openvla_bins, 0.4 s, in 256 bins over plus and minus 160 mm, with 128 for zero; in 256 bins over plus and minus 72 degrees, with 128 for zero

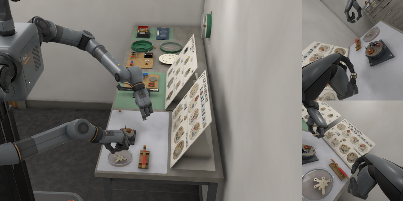R -120 203 1477, 29 76 59, 92 -39 4, 3, tips 17 32 107, 25 60 109, 6 44 74, -13 40 66. L -29 83 1764, 21 85 48, -31 -41 86, 7, tips 17 -29 107, 25 -61 109, 6 -44 68, -13 -41 60. Base. Camera 1092, 1 -84 -55

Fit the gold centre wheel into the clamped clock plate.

128 128 128 128 128 128 9 128 128 128 128 128 128 128 128 128 128 128 128 94 141 93 134 144 143 9 128 128 128 128 128 128 128 128 128 128 128 128 128 128 128
